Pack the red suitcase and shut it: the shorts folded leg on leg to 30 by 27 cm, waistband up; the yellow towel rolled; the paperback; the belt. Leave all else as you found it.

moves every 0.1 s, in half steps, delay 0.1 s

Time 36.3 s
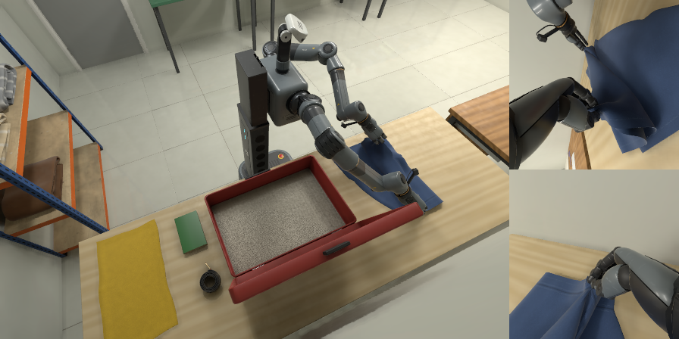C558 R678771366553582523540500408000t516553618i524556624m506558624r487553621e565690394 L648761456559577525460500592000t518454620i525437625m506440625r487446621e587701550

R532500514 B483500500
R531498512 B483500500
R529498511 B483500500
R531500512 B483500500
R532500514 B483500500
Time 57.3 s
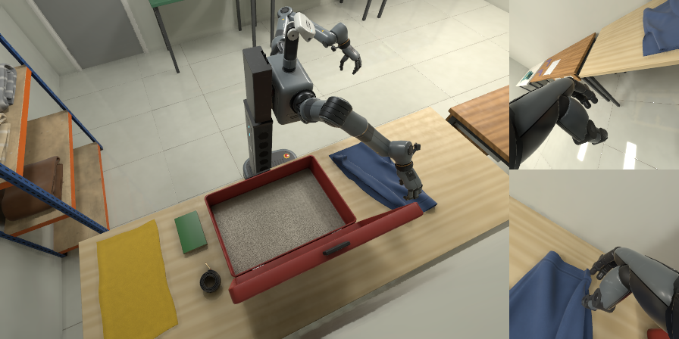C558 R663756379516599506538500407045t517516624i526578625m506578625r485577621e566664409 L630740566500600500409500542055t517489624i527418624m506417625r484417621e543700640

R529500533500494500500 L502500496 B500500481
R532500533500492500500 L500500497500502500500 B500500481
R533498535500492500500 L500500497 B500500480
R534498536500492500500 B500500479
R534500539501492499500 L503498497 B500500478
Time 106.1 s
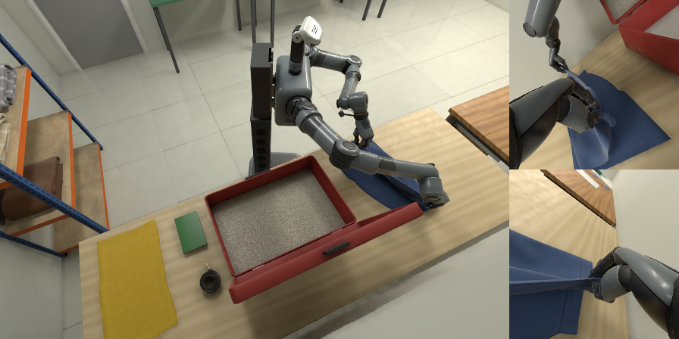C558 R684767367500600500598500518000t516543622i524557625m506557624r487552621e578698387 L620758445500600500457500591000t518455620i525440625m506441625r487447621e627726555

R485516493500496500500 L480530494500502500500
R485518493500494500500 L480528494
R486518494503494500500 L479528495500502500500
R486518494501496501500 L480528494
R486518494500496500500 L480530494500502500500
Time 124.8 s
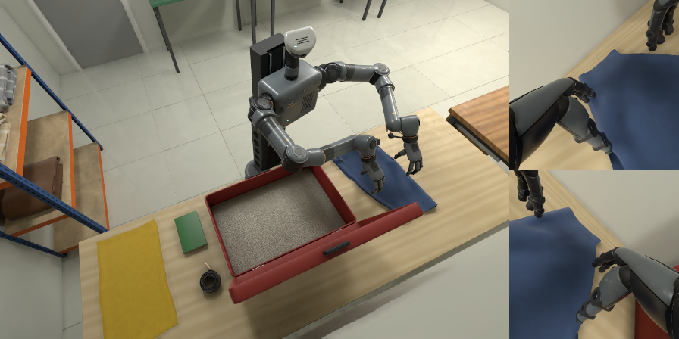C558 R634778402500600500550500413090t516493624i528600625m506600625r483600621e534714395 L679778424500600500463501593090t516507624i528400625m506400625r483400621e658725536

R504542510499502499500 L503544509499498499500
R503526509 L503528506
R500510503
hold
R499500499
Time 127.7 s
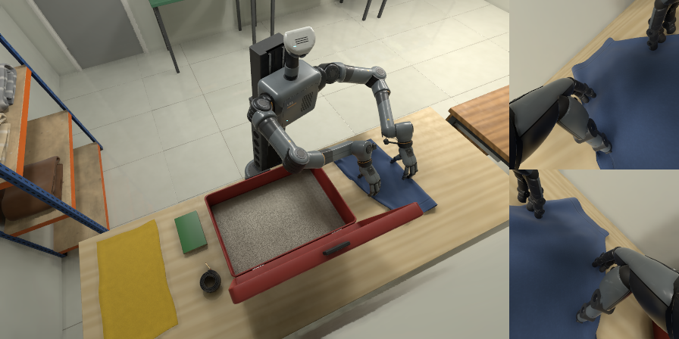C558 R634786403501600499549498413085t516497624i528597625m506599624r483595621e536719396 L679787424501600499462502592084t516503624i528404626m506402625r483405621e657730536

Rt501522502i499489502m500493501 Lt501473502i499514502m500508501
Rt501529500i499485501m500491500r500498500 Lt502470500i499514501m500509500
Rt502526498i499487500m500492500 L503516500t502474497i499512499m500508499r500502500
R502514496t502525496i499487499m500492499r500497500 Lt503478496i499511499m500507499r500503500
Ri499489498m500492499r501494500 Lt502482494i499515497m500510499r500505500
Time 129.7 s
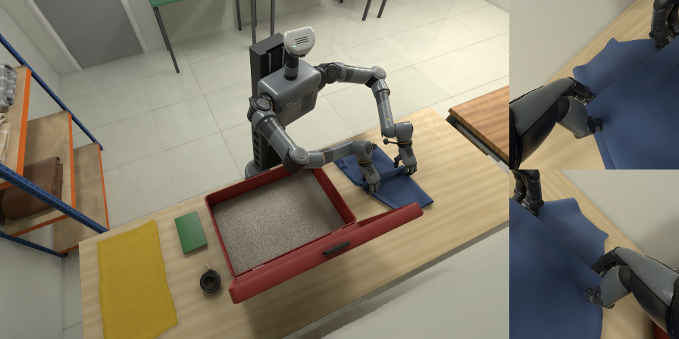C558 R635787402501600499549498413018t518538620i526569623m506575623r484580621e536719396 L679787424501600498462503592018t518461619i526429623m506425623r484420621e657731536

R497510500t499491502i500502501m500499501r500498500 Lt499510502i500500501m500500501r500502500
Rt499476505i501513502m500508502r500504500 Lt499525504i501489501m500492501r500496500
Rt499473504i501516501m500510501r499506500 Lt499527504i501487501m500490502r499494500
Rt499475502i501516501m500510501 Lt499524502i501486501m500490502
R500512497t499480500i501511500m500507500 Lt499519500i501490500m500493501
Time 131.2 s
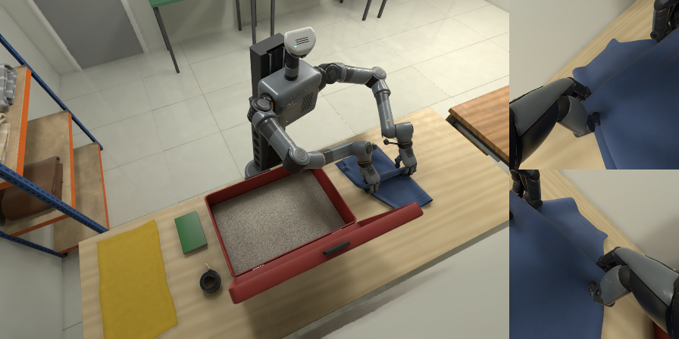C558 R635787402501600499549498413009t519543617i525567623m506572623r485574621e536719396 L679787424501600498462503592010t519458618i525433623m506429623r485427621e657731536

Rt498477506i501508502m500505502r500503500 Lt498522505i501492501m500495501r500496500
Rt498475506i501510502m500506502r500504500 Lt498524505i501490501m500493501r500495500
R499510499t499478504i501511502m500506502 Lt499521503i501489502m500493502
Rt499482502i501509501m500505501 Lt499517502i501491502m500494502
Rt500485500i501507500 Lt500514501
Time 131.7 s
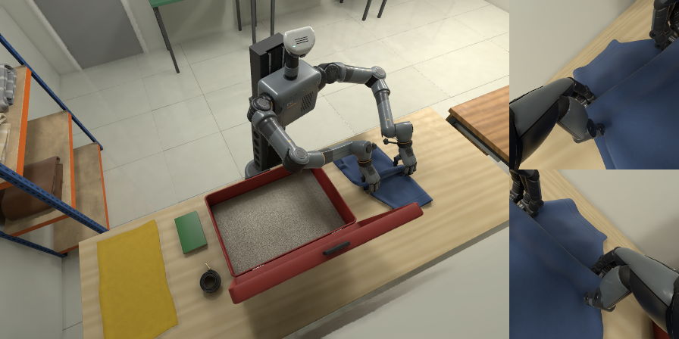C558 R635786403501600499549498413044t517517624i526578625m506578625r485577621e536719396 L679787424502600498462502592046t516484624i526422625m506422625r485423621e657730536

Rt500488500 L501516501i500496500
hold
Rt500499500i500502500r500499500
R499512499t501512499i500495500m500498500r500496500 L501516501t501495500i500503500m500501500r500504500
Rt501525497i499488499m500494499 Lt501484498i499509499m500504499r500505500
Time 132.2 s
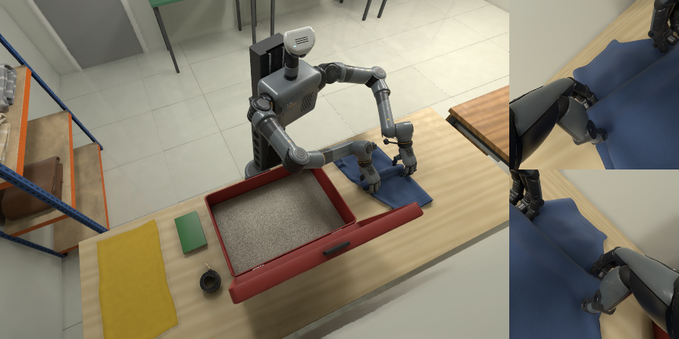C558 R634786403501600499549499413047t517515623i526578625m506578624r485575621e536719396 L679787424501600498462502592049t516488624i526422625m506422625r485425621e657730536

R500512497t503535492i499482497m500491498 L501514501t502474496i499514498m500507499
Rt502526493m500491498r500497500 Lt502472494i499515497m500508498r500503500
Rt501511497m500493499r501494500 L501514501t502482496i499512498m500508499r500505500
Rt499497502i500497500m500496501r501492500 Lt500496499i499507499m500506500r501507500
R499510501t499492504i500500501 Lt499504502i500503500r501507500
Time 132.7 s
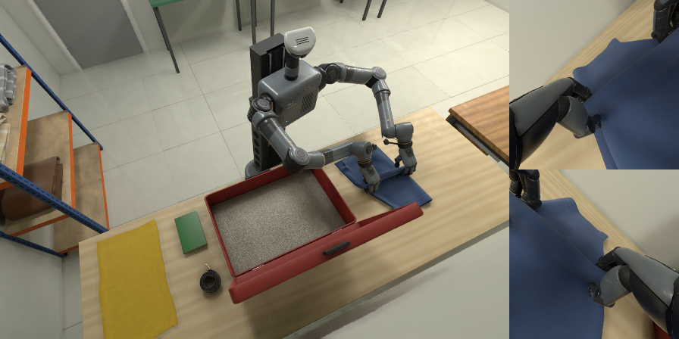C558 R635787402501600499549498413010t518540619i525565623m506568623r486568621e536719396 L679787424501600498462503592012t518462619i525435623m506432623r486432621e657731536

Rt499492503r500495500 Lt499507503m500502501
R499512501t499493503i500501501m500499501 L501514504t499506503i500501501r500503500
Rt500494502r500497500 Lt500505502r500503500
Rt500494502i500502501m500500501r500499500 Lt500505501i500500501r500501500
Rt500491502i500504501m500502501r500504500 Lt500507501i500496501m500498501r500496500
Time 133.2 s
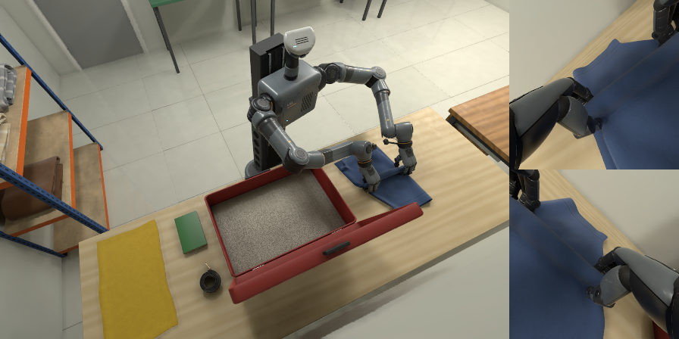C558 R635787402501600498549498413016t517534622i525565624m506568624r486563621e536719396 L679787424502600498462503592018t517468622i525435624m506433624r486438621e657731536

Rt499488502i501507501m500505501r499509500 Lt499510501i501493500m500495500r499491500
Rt499488502i501507501r499509500 Lt499510501i501492500m500494500r499490500
Rt499488501i501507500m500505500 L501516501t500510501i501492501m500495501
Rt500488501i501506500m500504500 Lt500509501i501494501m500496501
R500514497t500489501m500504501 Lt500509501i500495501m500497501
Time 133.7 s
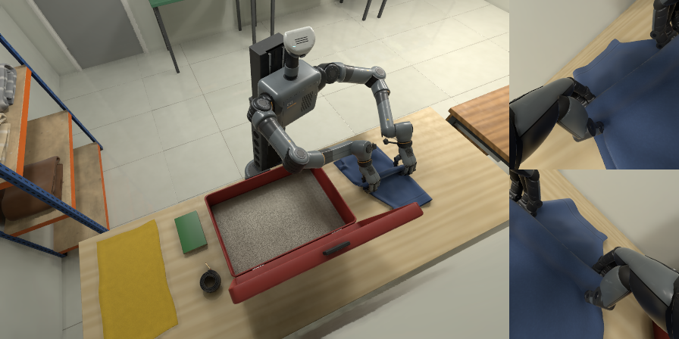C558 R634786403501600499549498413031t517525623i526572624m506572624r485573621e536719396 L679787424502600498462503592032t517477623i526429624m506428624r485427621e657731536

Rt500490501i500504501m500503501 Lt500508501i500495500m500497501
R500512500t500498501i500502501m500501501r500497500 Lt500499500i500500501m500499500r500505500
Rt501510499i500496500m500498500r500496500 L501514501t501488498i500506499m500503499r501506500
Rt502523495i499489498m500494499 Lt502477495i499513498m500506499
R500512497t503532490i499483496m500491498r500498500 Lt503471491i499517495m500508498
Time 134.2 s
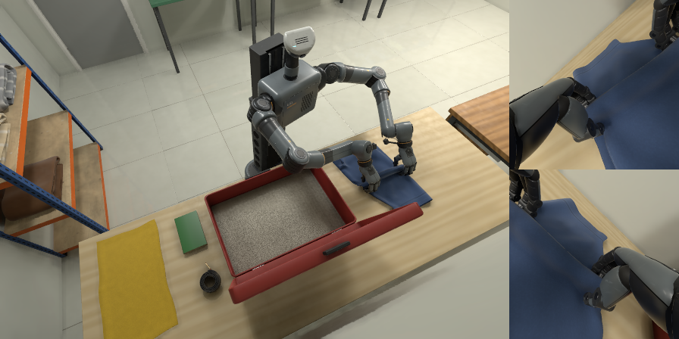C558 R634787403501600499549499413018t518534621i525568624m506570624r485569621e536719396 L679787424501600498462502592016t518465621i525434624m506431623r486432621e657731536

Rt503528489i499484495m500490497r500497500 L501514501t503475491i499516496m500508499r500502500
Rt501514495i499490498m500493499r500496500 Lt501487495i499511497m500506499r500504500
R499510501t501509497m500494499r500495500 L501514504t501489496
Rt501508497i499492498 Lt501491497m500505499r500504500
R499512499t501505499i499493499r500496500 Lt501495499i499508499m500504500
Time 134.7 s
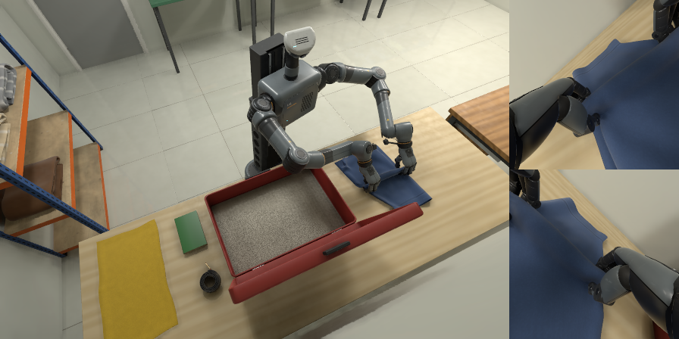C558 R635787403501600499549498413006t518543619i525564623m506566623r486564621e536719396 L679787424501600498462503592006t518459619i525437623m506434623r486436622e657731536

Rt500500501i500496500m500496500 Lt500499500i500505499m500503500r500503499
Rt500504499i500494499m500496500 Lt501494498i499508498m500505499r500503499
R497514500t500504499m500496500r500498500 Lt501494498m500504499
Rt501512495i499490497m500493498r500498500 Lt502486494i499512496m500507498r500502500
Rt502514494i499489496 Lt502480491i499516495m500508498
Rt502520491i499485495m500491497
Rt503521490 Lt503480491m500508497r500502500
Ri499484494m500491497r500498500 Lt503479490i499517494m500509497
R499512499t503521490m500490497 Lr500503500
L501514504t503479490
R499514499i499483494 Li499518494m500510497r500503499
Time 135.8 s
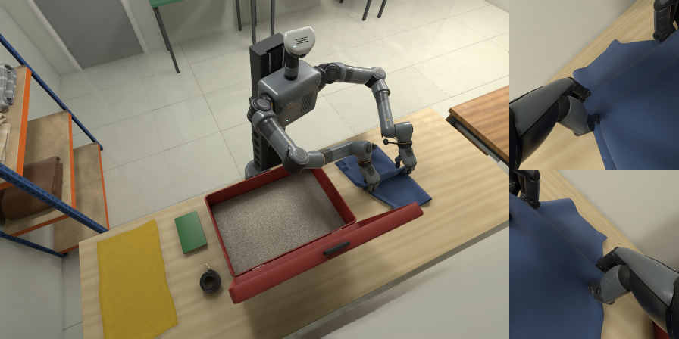C558 R635787402502600498549498413004t518543620i525563624m506564624r486560622e536719396 L679787424502600497462503592005t518458620i525437624m506436624r486440622e657731536

Rt503522489m500490496r500498499 L503516503
Lt503478490
R500512500
L501516504i498519493m500510496r500502500
R499514499 Lt503477489r500503500
hold
Lr500503499
R499512499
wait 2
R499510499 L501512504
R499502499e500492500 L503504503e499490499
R499488499e500478500 L503490503e499478499
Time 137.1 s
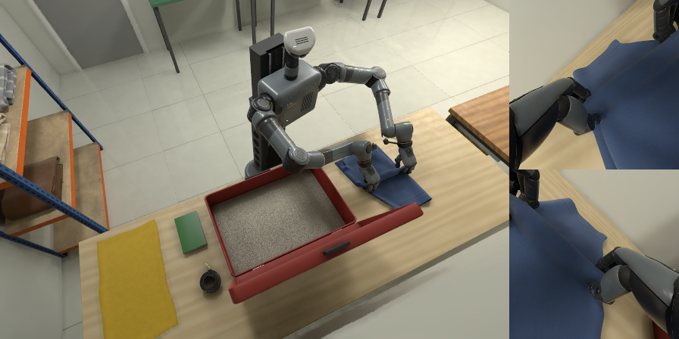C558 R635786403501600499549499413003t518543620i525562624m506563624r486559621e536718396 L679786424501600498462502592004t518458621i525438625m506437624r486442622e657730536

R500472500i499483494m500490496e500466500 L503474503e499466499
R500456500e500458500 L500458503m500510496e500456500
R497444500e499450499 L499444501e501450499
R497446500i499483494m500490497r500499500e499450499 L500444500e501450499
R500452500e500454500 L500450500t503476488e501454499
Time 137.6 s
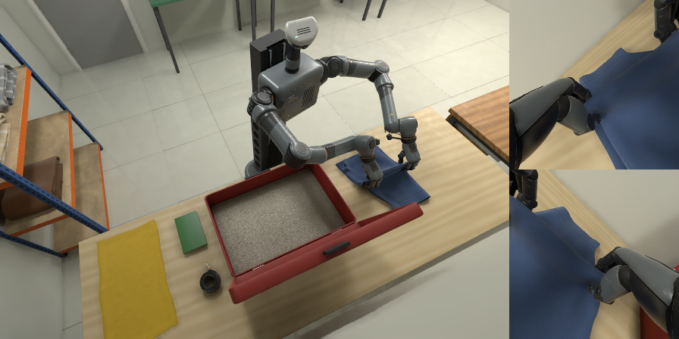C558 R634775403501600499549499413003t518543621i525562624m506562624r486558621e536707396 L679775425501600499462501592004t518459621i525438625m506438624r486442622e657718536

R500458500t503523489e500458500 L500458500e500458500
R500460500i499482493m500490496r500499500e500460500 L500460500e500460500
R500458500e500460500 L500460500e500460500
R499460499t503524488m500489496r500499500e500460500 L500460500e500460500
R499460499r500499500e500460500 L500460500e500460500
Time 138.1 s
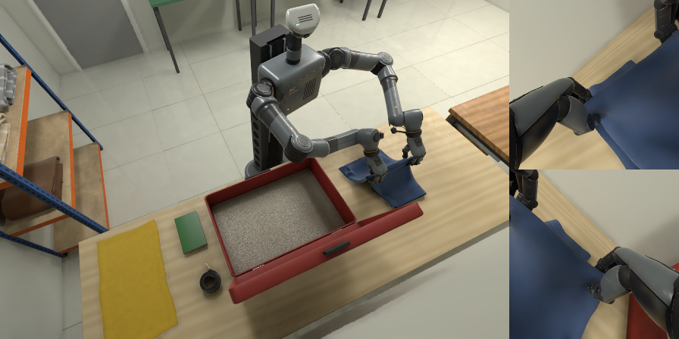C558 R635763403501600499549499413003t518542621i525562624m506562625r487557621e536696396 L679764424501600499462501592004t518459621i525438625m506438624r486442622e657707536

R500460500e500460500 L500460500e500460500
R499460501r500499500e500460500 L500460500e500460500
R499460501e500460500 L499460501r500502499e500460500
R499460499e500460500 L499460501e500460500
R500458500e500460500 L500458500e500460500
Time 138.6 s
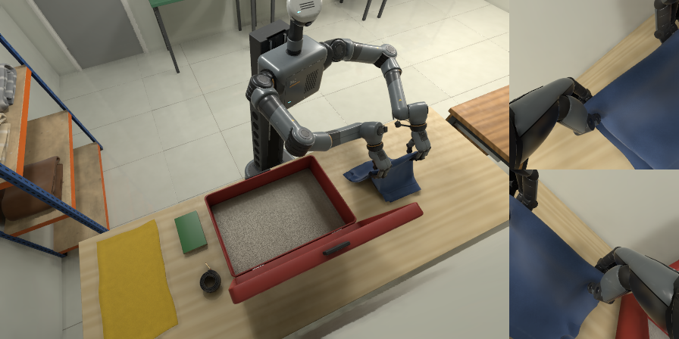C558 R635753402501600499549499413003t518542621i525562624m506562625r487557621e536685396 L679753424501600499462501592004t518459621i525439625m506438624r486442621e657696536

R499460501e500460500 L500460500e500460500
R499466501e500464500 L500466500e499464499
R500478500e501470501 L499478501e499470499
R500490500 L499490501m500510496
hold
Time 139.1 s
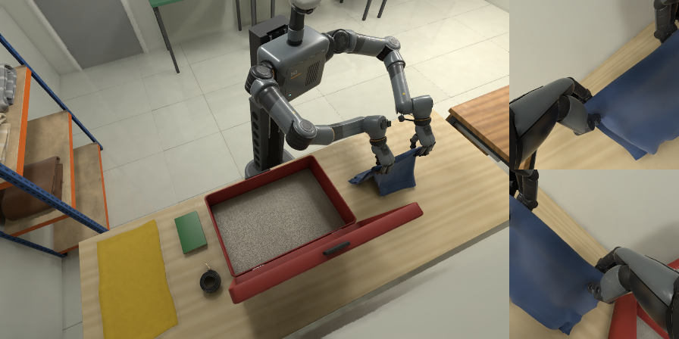C558 R635746403501600499549499413003t518542621i525562624m506562625r487557621e536676397 L679746424501600499462501592004t518459621i525439625m506438624r486442621e657688536

hold
Li498519492
R497498500 L500496500
hold
R499488501 L500488500
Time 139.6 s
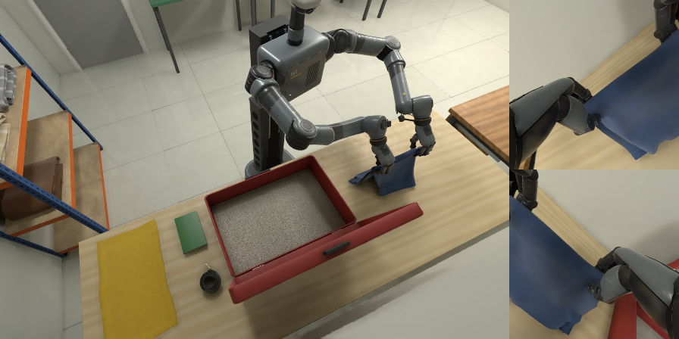C558 R634746403501600499549499413003t518542621i525562624m506562625r487557621e536677396 L679746424501600499462501592004t518459621i525439624m506438624r486442621e657688536

R500478500 L500476500
R499462499 L500462500
R497452500 L499450501
R499446501 L499444501
R499446501 L497444500
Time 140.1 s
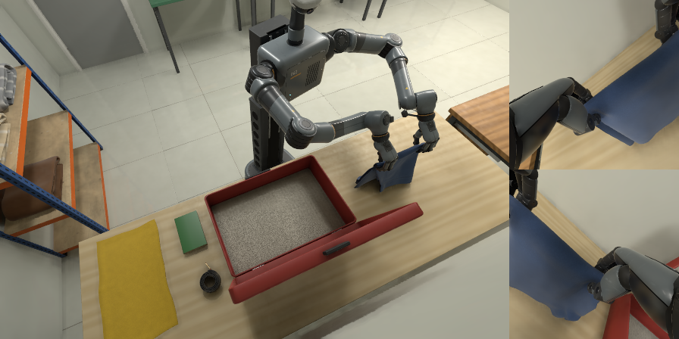C558 R634734402501600499549499413003t518542621i525562624m506562625r487557621e535673395 L679735424501600499462501592004t518459621i525439624m506438624r486442621e657684537

R499446501e500470497 L499444499
R500446500e500468497 L500444500r500502500
R499446499 L500444500
R497448500 L497446500
R499456501 L497454500
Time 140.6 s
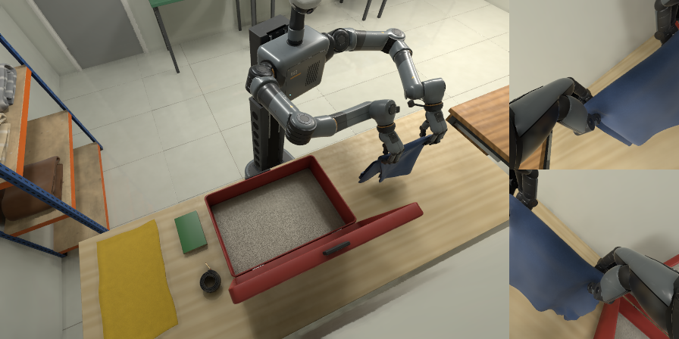C558 R634722402501600499549499413003t518542621i525562624m506562625r487557621e534666394 L679722424501600499462502592004t518459621i525439624m506438624r486442622e658678537

R499468501 L499468501
R500482500 L500480500
hold
hold
hold
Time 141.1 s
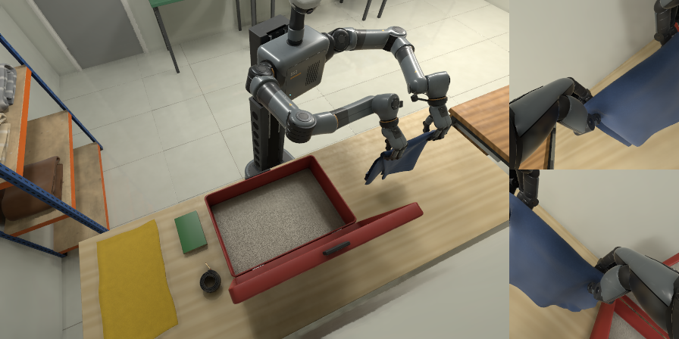C558 R634718402501600499549499413003t518542621i525562624m506562625r487557621e534664394 L679717424501600499462501592004t518459621i525439624m506438624r487442622e659677537

hold
hold
R497498500
hold
hold
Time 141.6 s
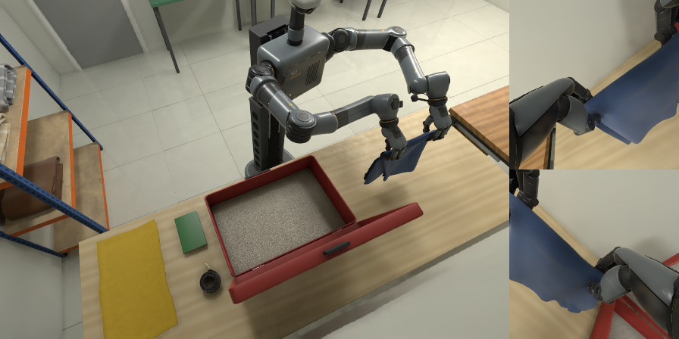C558 R634718402501600499549499413003t518542621i525562624m506562625r487557621e534664394 L679717424501600499462501592004t518459621i525439624m506438624r487442622e659677537

R497500500
hold
hold
hold
hold
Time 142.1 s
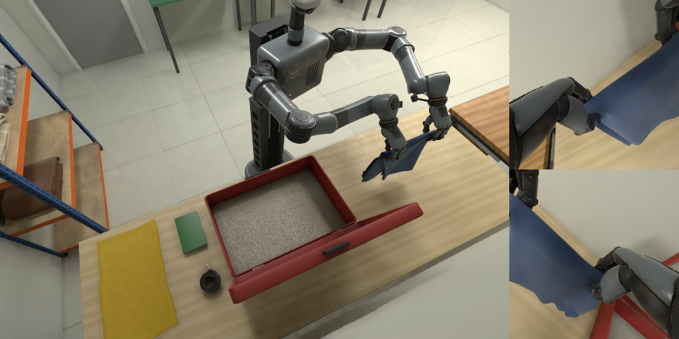C558 R634718402501600499549499413003t518542621i525562624m506562625r487557621e534664394 L679717424501600499462501592004t518459621i525439624m506438624r487442622e659677537

hold
hold
hold
hold
hold
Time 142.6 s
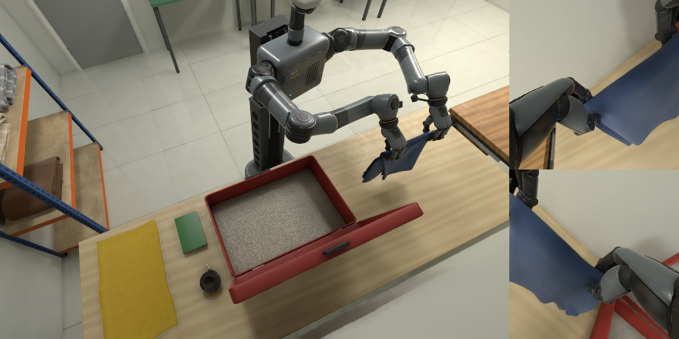C558 R634718402501600499549499413003t518542621i525562624m506562625r487557621e534664394 L679717424501600499462501592004t518459621i525439624m506438624r487442622e659677537

hold
hold
hold
hold
hold
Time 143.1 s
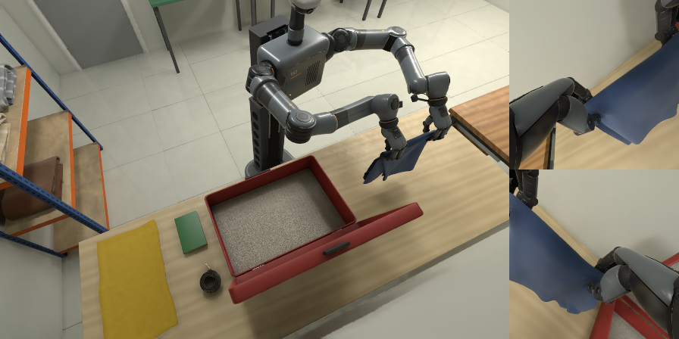C558 R634718402501600499549499413003t518542621i525562624m506562625r487557621e534664394 L679717424501600499462501592004t518459621i525439624m506438624r487442622e659677537

hold
hold
hold
hold
hold
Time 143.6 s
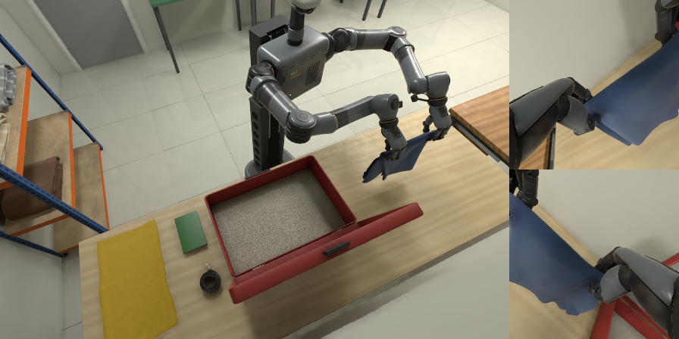C558 R634718402501600499549499413003t518542621i525562624m506562625r487557621e534664394 L679717424501600499462501592004t518459621i525439624m506438624r487442622e659677537

hold
hold
hold
hold
hold
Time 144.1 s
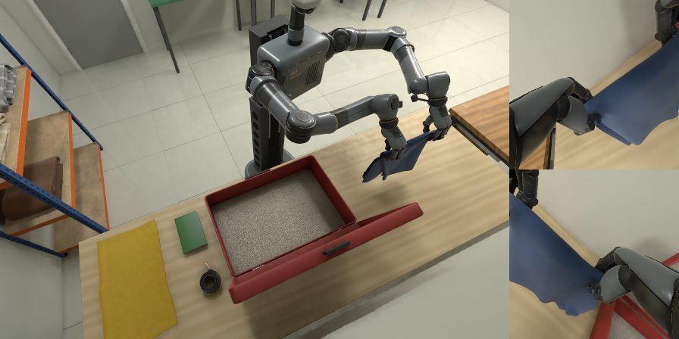C558 R634718402501600499549499413003t518542621i525562624m506562625r487557621e534664394 L679717424501600499462501592004t518459621i525439624m506438624r487442622e659677537

hold
hold
hold
hold
R492484497 L493486496
R485470493 L485470493
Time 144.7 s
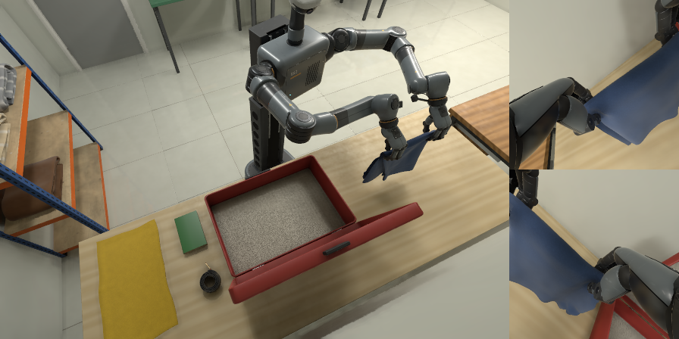C558 R634718402501600500549499413003t518542621i525562624m506562625r487557621e533663394 L679717424501600499462501592004t518459621i525439624m506438624r487442622e659676537

R476452487499498501500e478470491 L476452487
R468442484 L468440484
R464438479 L462438481499500501500
R462446478500500500500 L461444479
R462458478 L461456476501500501500
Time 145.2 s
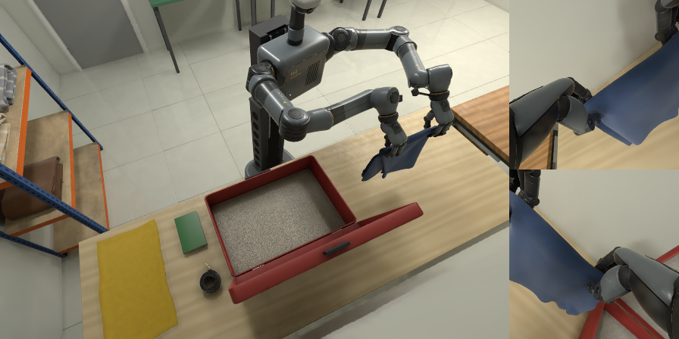C558 R626703397500600499550499413003t518542621i525562624m506562625r487557621e525657391 L670703419500600498462502592004t518459621i525439624m506438624r487442622e660674531

R462470478 L461470476
R458482476 L457484475
R455492476 L455492473
R454496475499500501500e449492490 L453494473
R453496473e449492493 L450494473e498500466
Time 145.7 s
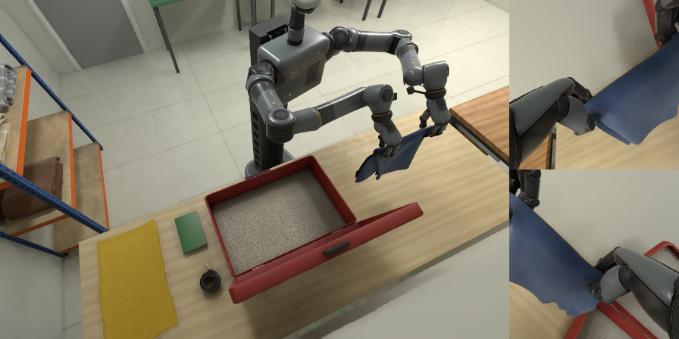C558 R616699391500600499550499413003t518542621i525562624m506562625r487557621e512655388 L660699413500600499461501592004t518459621i525439624m506438624r487443622e660674523

R451496472e445494494 L450496473e497500465
R448496472 L448496472e497504462
R446496469 L446498469e495504457
R446496469 L443496469
R444498470 L443496469
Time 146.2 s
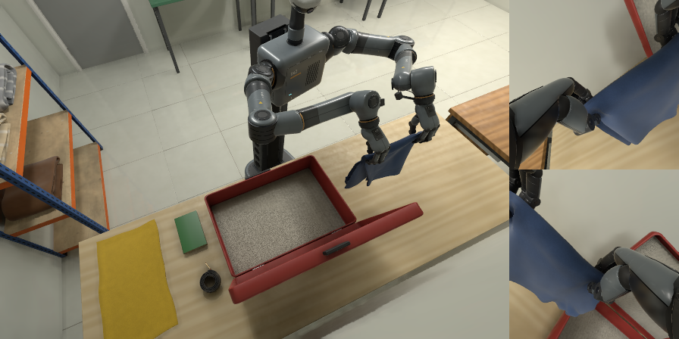C558 R601698382500600498550498413003t518542621i525562624m506562625r487557621e497654387 L645698404500600499461501592004t518459621i525439624m506438624r487442622e659675512

R443498469 L443496469
R441496467 L443496469
R441496467 L441498467
R441498467 L441498467
R441498467 L440498466
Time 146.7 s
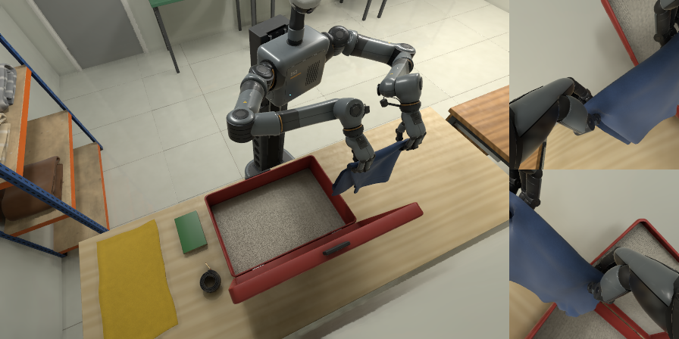C558 R585697374500600498550498413003t518542621i525562624m506562625r487557621e480653390 L630697395500600499461501592004t518459621i525439624m506438624r487443622e655676499

R441496467 L440496466
R440498466e441482528 L440496466
R440498466 L440498466
R440498466 L440498466e473492451
R443498466 L440498466e472488453
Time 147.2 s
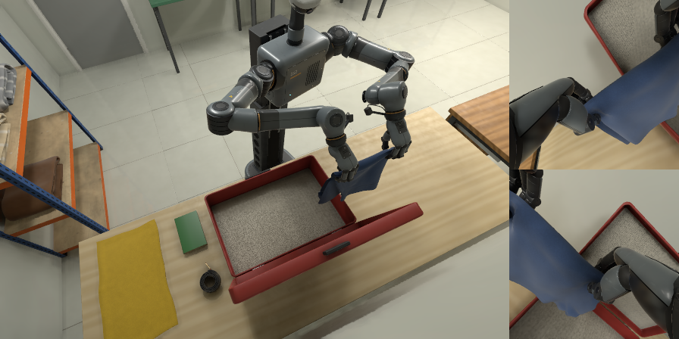C558 R571697365500600498550498413003t518542621i525562624m506562625r487557621e464650397 L615697387500600499461501592004t518459621i525439624m506438624r487443622e649675484

R443498466 L440498466
R443498466 L443498466
R443498466 L444498467
R444498465 L444498467
R447498465 L446498466
